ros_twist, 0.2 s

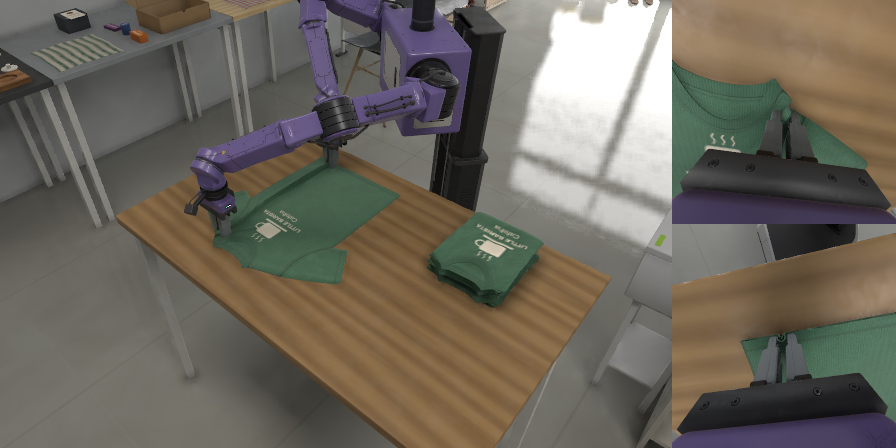R 314 28 15, 0 0 -100, -64 77 0, 13. L 641 307 15, 0 0 -100, 65 -76 0, 12. Base. Camera 462 1406 941, -9 -76 -65, -99 13 -2

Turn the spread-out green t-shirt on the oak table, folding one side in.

right_twist: {linear: {x: -0.002, y: -0.002, z: 0.000}, angular: {x: 0.00, y: 0.00, z: 0.02}}
right_gripper: {position: 0.012}
left_twist: {linear: {x: 0.000, y: 0.000, z: -0.002}, angular: {x: 0.00, y: 0.00, z: 0.00}}
left_gripper: {position: 0.012}
cmd_vel: {linear: {x: 0.000, y: 0.000}, angular: {z: 0.00}}
